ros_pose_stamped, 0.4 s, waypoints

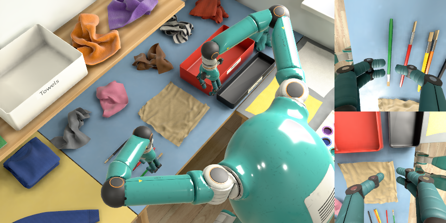R 428 -180 136, -2 0 -100, -100 0 2, 27, tips 0 -22 146, 12 21 147, -12 21 147. L 425 230 40, 1 0 -100, 100 3 1, 18, tips 0 18 130, 12 -17 130, -12 -17 130. Base. Camera -223 768 1614, 39 -41 -82, -76 -65 -4
right_pose: {position: {x: 0.4276, y: -0.1805, z: 0.1364}, orientation: {x: 0.705, y: -0.709, z: -0.007, w: 0.004}}
right_gripper: {position: 0.0267}
right_thumb: {thumb_x: 0.0000, thumb_y: -0.0225, thumb_z: 0.1458}
right_index: {index_x: 0.0115, index_y: 0.0213, index_z: 0.1469}
right_middle: {middle_x: -0.0115, middle_y: 0.0213, middle_z: 0.1468}
left_pose: {position: {x: 0.4245, y: 0.2296, z: 0.0397}, orientation: {x: 0.695, y: 0.719, z: 0.006, w: 0.004}}
left_gripper: {position: 0.0183}
left_thumb: {thumb_x: 0.0000, thumb_y: 0.0183, thumb_z: 0.1296}
left_index: {index_x: 0.0115, index_y: -0.0172, index_z: 0.1303}
left_middle: {middle_x: -0.0115, middle_y: -0.0171, middle_z: 0.1302}
base: {forward: 0.0000, left: 0.0000, turn_left: 0.000}

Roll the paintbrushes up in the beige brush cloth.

right_gripper: {position: 0.0268}
right_thumb: {thumb_x: 0.0000, thumb_y: -0.0226, thumb_z: 0.1458}
right_index: {index_x: 0.0115, index_y: 0.0208, index_z: 0.1468}
right_middle: {middle_x: -0.0115, middle_y: 0.0215, middle_z: 0.1468}
left_pose: {position: {x: 0.4241, y: 0.2289, z: -0.0006}, orientation: {x: 0.695, y: 0.719, z: 0.003, w: 0.007}}
left_thumb: {thumb_x: 0.0000, thumb_y: 0.0181, thumb_z: 0.1296}
left_index: {index_x: 0.0115, index_y: -0.0173, index_z: 0.1303}
left_middle: {middle_x: -0.0115, middle_y: -0.0171, middle_z: 0.1298}
